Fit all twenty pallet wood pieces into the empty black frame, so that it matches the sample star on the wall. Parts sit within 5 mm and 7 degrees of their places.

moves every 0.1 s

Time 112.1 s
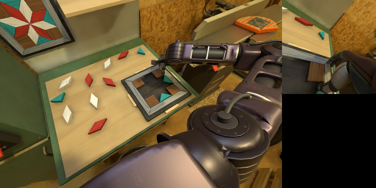C558 R525612359500600500496500600055t512506605i520574606m506574605r492534555l482533550e586554307 E468558

R469499555500501500500
R469499555501502500500
R470499554
R470499554e454509526
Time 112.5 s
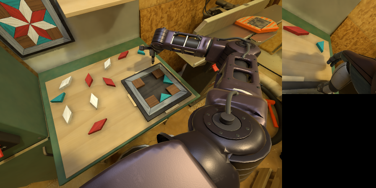C558 R513612380500600499498501600056t512505605i520574606m506574605r492534556l482533550e570561320 E468558

R470499554501501500500e449505525
R470499554
R471500553
R476504544502501500500
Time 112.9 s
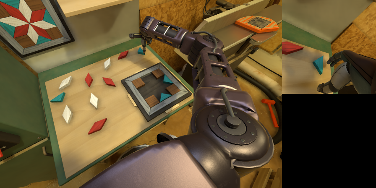C558 R501612402500600499498501600056t512505605i520574606m506574605r492534556l482533550e548563329 E468558

R482510532
R489514520
R494516511
R498511504
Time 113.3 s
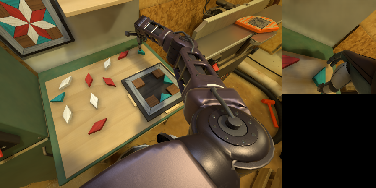C558 R497616411500600499499501600056t512505605i520574606m506574605r492534556l482533550e532565330 E468558

hold
hold
hold
hold
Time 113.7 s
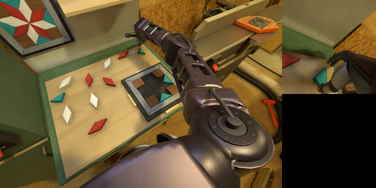C558 R496618412500600500499500600056t512505605i520574606m506574605r492534556l482533550e531565330 E468558

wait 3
R501503498500501500500
R502508498
R501511498
R500511499
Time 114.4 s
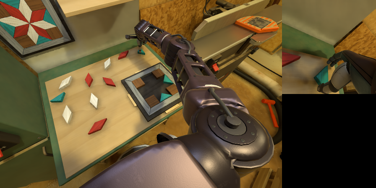C558 R497621412500600500500500600056t512505605i520574606m506574605r492534556l482533550e531567330 E468558

R500509499
R500506499
hold
R499500499
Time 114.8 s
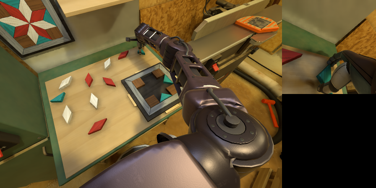C558 R497624412500600500500500600056t512505605i520574606m506574605r492534556l482533550e530568330 E468558

hold
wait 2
Rt502509500
Rt501509501
Rt500509500
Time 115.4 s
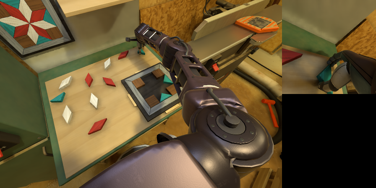C558 R497624412500600500500500600050t513511605i520574606m506574605r492534556l482533550e530568330 E468558

Rt500509500
Rt501509500
Rt501509499
Rt500509499
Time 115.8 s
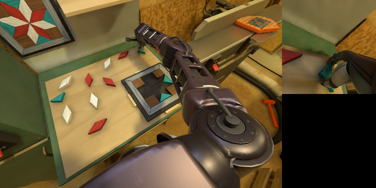C558 R497624412500600500500500600043t514519605i520574606m505575605r492534556l482533550e530568330 E468558

Rt499509499m500498500
Rt499509499
Rt499509499i499498500
hold
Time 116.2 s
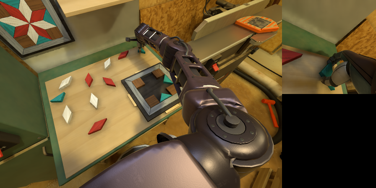C558 R497624412500600500500500600040t512523605i521576605m505576605r492534556l482533550e530568330 E468558

Rt500509499
hold
R500495498
R500487498
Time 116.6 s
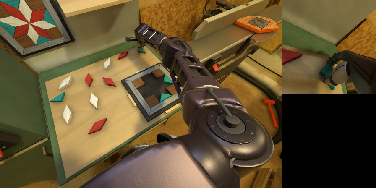C558 R497624412500600500500500600039t512525606i521576605m505577605r492534556l482533550e530568330 E468558

R500481499
R500478499
R500480497500499500500
R501481494500497500500
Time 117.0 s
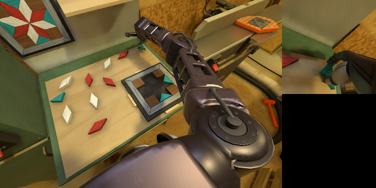C558 R497616412500600500500500600039t512525606i521576605m505577605r492534556l482533550e533565330 E468558

R502485488500491500500
R504489478500484500500e538496496
R507493464500474500500e554495491
R509496450500464500500
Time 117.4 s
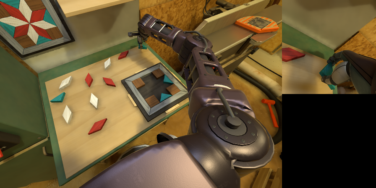C558 R498612404500600501480499598039t512525606i521576605m505577605r492534556l482533550e547563329 E468558

R511499442499458500500
R511500438499455500500
R510500439499455500500
R510499439499455500500
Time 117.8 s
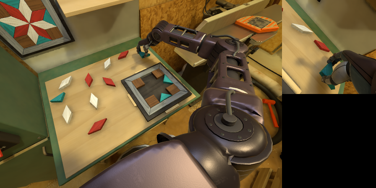C558 R502611382501600501430500571039t512525606i521576605m504577605r492534556l482533550e568561321 E468558

R510499439499454500500
R511500439499454500500
R509502445499459501500
R507505456499467501500
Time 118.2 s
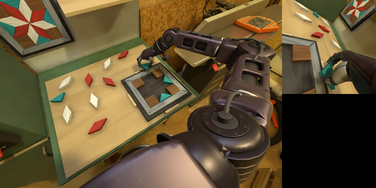C558 R506611361501600501403500526039t512525606i521576605m504577605r492534556l482533550e579559314 E468558

R504509470499477500500
R503511483499486500500
R501510491499493500500
hold
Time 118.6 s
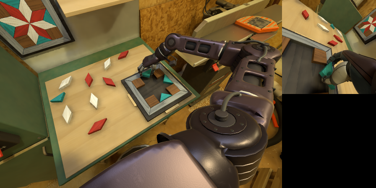C558 R508615351500600501400500497039t512525606i521576605m504577605r492534556l482533550e581559312 E468558

hold
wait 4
R499500500
hold
R499500499
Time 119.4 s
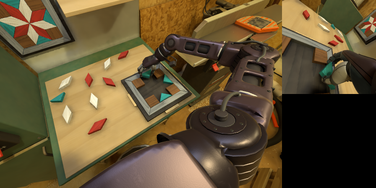C558 R508616351500600500400500497039t512525606i521576605m504577605r492534556l482533550e581559312 E468558

hold
hold
R500501500
R501503501
R501504500
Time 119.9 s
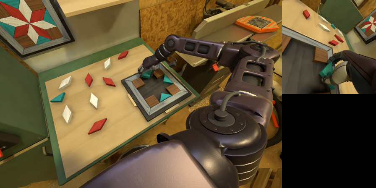C558 R508616351500600500400500497039t512525606i521576605m504577605r492534556l482533550e581559312 E468558

R500505500
R499506500
R499506500
R499504500500501499500
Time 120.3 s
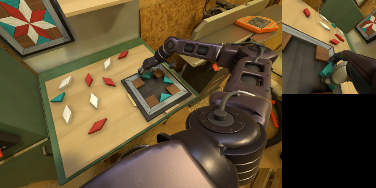C558 R508619351500600500400500497039t512525606i521576605m505577605r492534556l482533550e580560312 E468558

R499501500
Rm500498500
R499501501500500500500
hold
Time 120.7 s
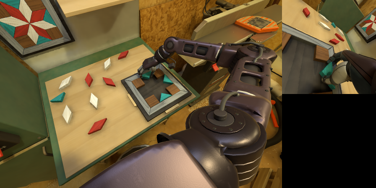C558 R508619351500600500400500497039t512525606i521576605m504577605r492534556l482533550e580560313 E468558

Rm501497500
hold
R500500499t500503499i499499500m500498500
Rt499500500i499500500m499500500
R499498500t500498500i500502500m500502500
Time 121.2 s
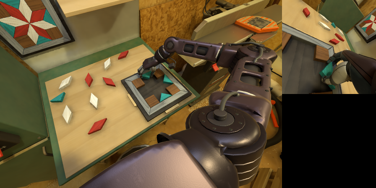C558 R508619351500600500400500497040t512525606i521576605m504578605r492534556l482533550e580560312 E468558

R499496500t500496500i500504500m500504500
R499493500t501484499i500510500m501511500
R500489499t501477498i499513498m501511500
R498487499t501482499i499506499m501506500
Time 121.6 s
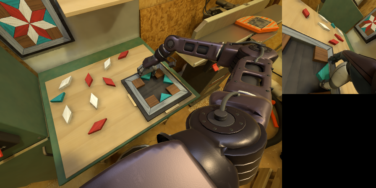C558 R508617351500600500400500497065t512510605i521588605m504588605r492534556l482533550e580560312 E468558

R495486498i499497500m501498500
R487489495i500493501m501493500
R476492492500499500500i500493500m500491500e491499508
R462495488m500492500
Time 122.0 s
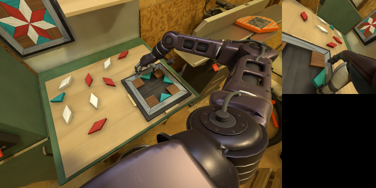C558 R504612350500600500400500497068t513501605i520580607m505583605r492534556l482533550e579559314 E468558

R447497483500498500500
R439499480i500499499
R436500479500498500500
R436500479500498500500
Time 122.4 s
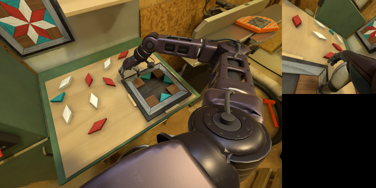C558 R482612343500600500400500495065t513501605i520578605m505578605r492534556l482533550e566563322 E468558

R436500479500498500500
R436499479
R436500479500498500500e445507513
R437499479e444505509
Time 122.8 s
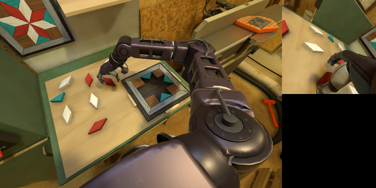C558 R457612335501600499400501493065t513501605i520578605m505578605r492534556l482533550e545568328 E468558

R437500479501498501500e442504505
R436499479
R436500479500498501500
R436499479
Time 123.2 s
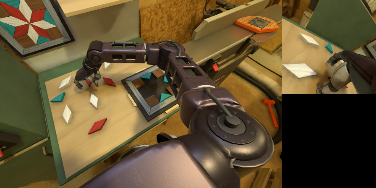C558 R432612327501600499400501490065t513501605i520578605m505578605r492534556l482533550e521569329 E468558

R437500479501498500500
R437499479
R437499479501498501500
R443502482
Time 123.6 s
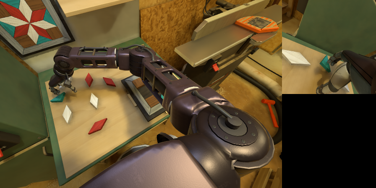C558 R408612319501600500401501488065t513501605i520578605m505578605r492534556l482533550e496569322 E468558

R455508486500499501500
R470514490e468497479
R483517494e481499486
R492514498501500501500e491499493
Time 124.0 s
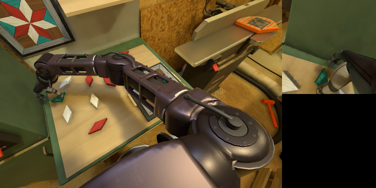C558 R394616315501600499401501487065t513501605i520578605m505578605r492534556l482533550e482568313 E468558

R497508499
hold
hold
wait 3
R501500499
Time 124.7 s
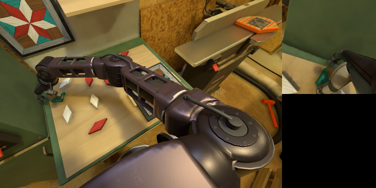C558 R393618315500600500401500487065t513501605i520578605m505578605r492534556l482533550e481568312 E468558

hold
hold
hold
Rt500504500i500495500m500495500
R501500500
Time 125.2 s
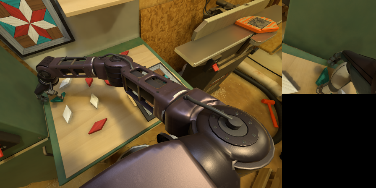C558 R393619315500600500401500487060t513503605i520575605m505575605r492534556l482533550e482568312 E468558

Rt500504500
R501501500t500503500i500498500m500498500r500500499
R500503499t500508500i500496500m500496500r500500498l501500498
R500506499t500501500i500501500m500500501r500499500l501500500
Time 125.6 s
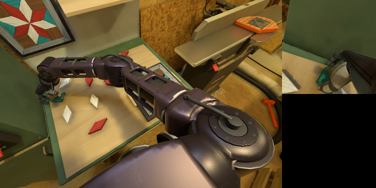C558 R393620315500600500401500487050t513509605i520571605m505571605r492534555l482533549e482569312 E468558

R500509499t500498500i500502500m500501500r500500501
R501510499r500500501l500500501
R500508499
R500506499
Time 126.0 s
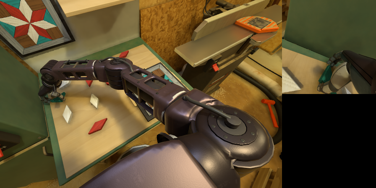C558 R394623315500600500401500487055t513506605i520573605m505573605r492534556l482533550e481571311 E468558

hold
hold
hold
Rt501505500
Rt501509500
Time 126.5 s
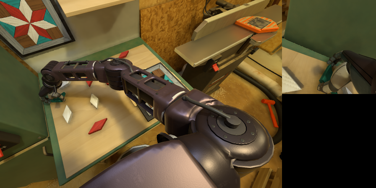C558 R394624315500600500401500487053t513508605i520573605m505573605r492534556l482533550e481571311 E468558

Rt500509500
Rt500509500
Rt500509500
Rt501509499
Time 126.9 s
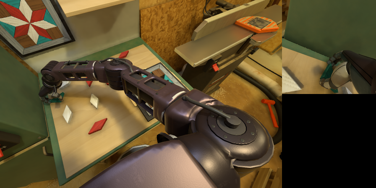C558 R394624315500600500401500487043t514518605i520574605m505574605r492534556l482533550e481571311 E468558

Rt500509499
Rt499509499
Rt499509499i500499500
Rt499509498
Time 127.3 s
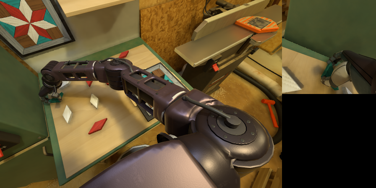C558 R394624315500600500401500487040t513523605i520574605m505576605r492534556l482533550e481571311 E468558

Rm500496500
Rt500509498m500495500
hold
R500496499
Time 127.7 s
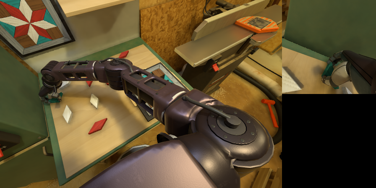C558 R394624315500600500401500487038t513525604i520574605m504577605r492534556l482533550e481571311 E468558

R500488499
R500481499
R500479499
R502480500500499500500
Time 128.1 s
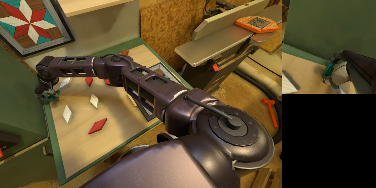C558 R393617315500600500401500487037t513526604i520574605m504577605r492534556l482533550e482568312 E468558

R505482500500498500500
R514485501500496500500
R525489501500492500500
R540494503500487500500e537500524
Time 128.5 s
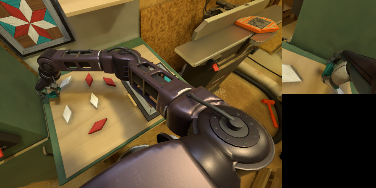C558 R400612316500600500402500479037t513526604i520574605m504577605r492534556l482533550e487566317 E468558

R555497505500482500500e549503527
R565499506500479500500e557504526
R570500506500477500500
R569500506499477499500
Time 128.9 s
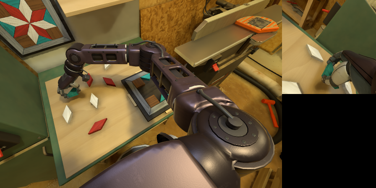C558 R425611319499600501412499453037t513526604i520574605m504577605r492534556l482533550e508568327 E468558

R568500505499477499500
R568501505499477499500
R569501505500477500500
R568500506500477500500e551491502
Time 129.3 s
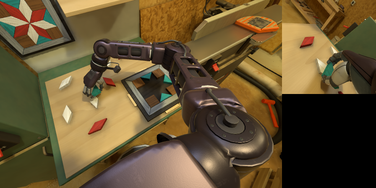C558 R451612321498600501430499429037t513526604i520574605m504577605r492534556l482533550e529570329 E468558

R568500506500477499500e549477502
R568500506500477499500e545468501
R569500506500477499500e542468498
R569500506500477499500e542468494
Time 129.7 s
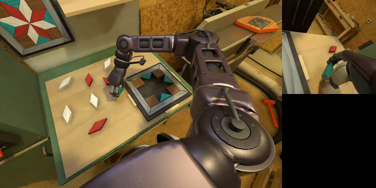C558 R478612324498600501455500411037t513526604i520574605m504577605r492534556l482533550e547559330 E468558

R569499506500477499500e537469492
R561501505499479499500e531474491
R549505505499483500500e523480493
R534509503500489499500e514489495
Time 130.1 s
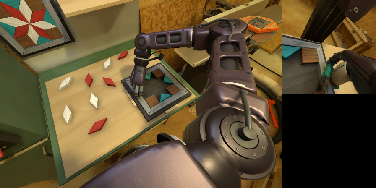C558 R500613326498600500479500402037t513526604i520574605m504577605r492534556l482533550e560550326 E468558

R520511502500493499500e507495498
R510509500e501499500
R503505500e500499500
Re501500500
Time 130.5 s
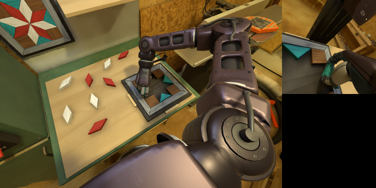C558 R504616326498600500483500402037t513526604i520574605m504577605r492534556l482533550e561549326 E468558

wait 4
R499500499
hold
hold
hold
R500501500500500501500
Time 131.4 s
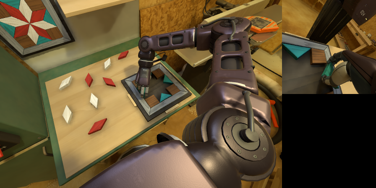C558 R504616326499600500483500402037t513526604i520574605m504577605r492534556l482533550e561548326 E468558

R500502501501500502500
R500504501
R500505499
R499506499
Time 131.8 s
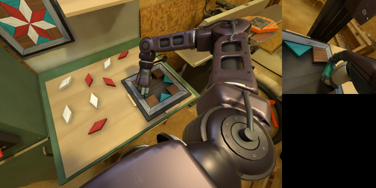C558 R504618327497600501483500402037t513526604i520574605m504577605r492534556l482533550e562549325 E468558

R498505498
R498503498
hold
Rm500497500
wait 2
Rt500504499m500498500
R499499499t500499500i500499500m500499500
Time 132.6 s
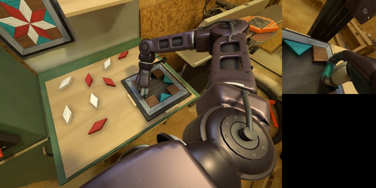C558 R503619327497600501483500402038t513526604i520574605m504577605r492534556l482533550e561550326 E468558

R499498499t500498500i500502500m500502500
R499495499t500496500i500505500m500504500
R500491499t500483500i500511500m501511500
R499488499500501500500t500480500m501510500
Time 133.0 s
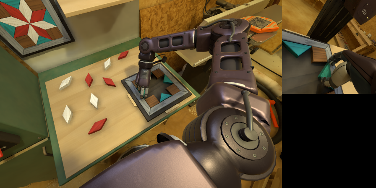C558 R503617326497600501483500402050t513519605i521580605m504583605r492534556l482533550e562549325 E468558

R497487500500502500500i499503500m501502500
R493488502500503500500i499495500m501495500
R483490506499508500500t500497500i500492500m501491500
R471493510499513500500m500491500e482496507
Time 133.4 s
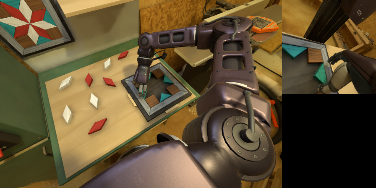C558 R500613328497600501478500403065t513503605i520579605m505582605r492534556l482533550e561548326 E468558

R457496516499520499500t500499500e471496511
R446499520500526499500e465499512
R440500522500529499500e462502511
R439500523500530500500e462503509
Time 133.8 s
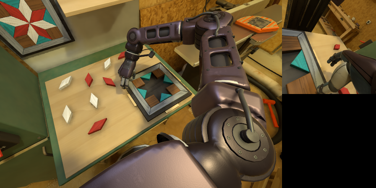C558 R482612335499600500448499414061t513503605i520576605m505576605r492534556l482533550e548547330 E468558

R440499523500529500500e461502507
R442500521500528500500e459500505
R451505518500524499500
R463511513500518500500
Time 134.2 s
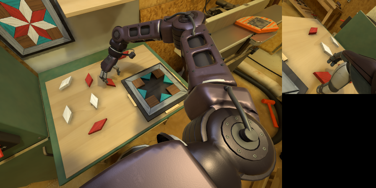C558 R460613343500600499421500439061t513502605i520576605m505576605r492534556l482533550e532548332 E468558

R477515508501511500500
R487516504501506500500
R495511501501503500500
hold
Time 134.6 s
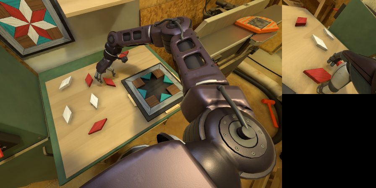C558 R453619346501600499415500448061t513502605i520576605m505576605r492534556l482533550e526552332 E468558

hold
hold
hold
R500500499t500504500i500494500m500495500
hold
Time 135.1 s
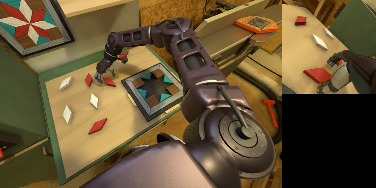C558 R453619346500600500415500448059t513503605i520575605m505575605r492534556l482533550e526552332 E468558

Rt500504500i500494500m500495500
R500500500501499500500t500504500i500495500m500495500
R500501500t500504500i500495500m500495500
R500502499t500504500i500495500m500495500
